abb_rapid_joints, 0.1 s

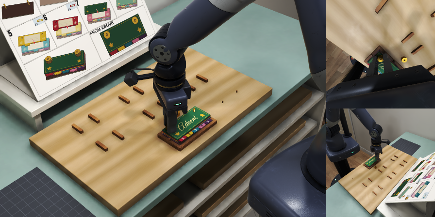R joints -31 35 103 0 41 139, 393 203 64, 1 0 -100, 96 -29 1, 17. Torso joints 539. Camera -330 701 843, 64 -43 -64, -57 -82 -2
MoveAbsJ [-31.5,35.3,102.9,-0.5,41.4,139.0], vmax, fine, tool0;
g_MoveTo 16.9;
Set_torso [538.8];

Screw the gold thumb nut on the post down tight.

MoveAbsJ [-31.5,35.3,102.9,-0.5,41.5,139.0], vmax, fine, tool0;
g_MoveTo 26.9;
